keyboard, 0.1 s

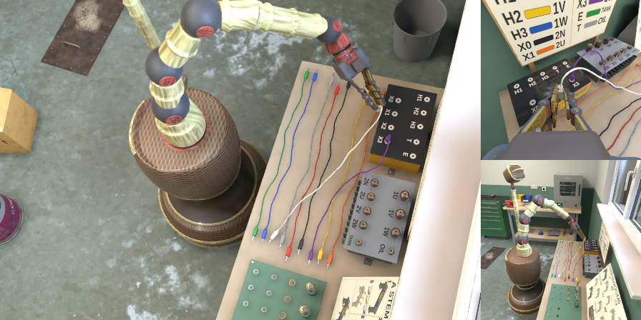R 158 1621 814, 49 65 -59, -77 -1 -64, 12. Camera 1788, -15 92 37, 99 17 0

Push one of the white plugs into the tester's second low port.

> d8 f5 s10 k2 q2 l2 x12
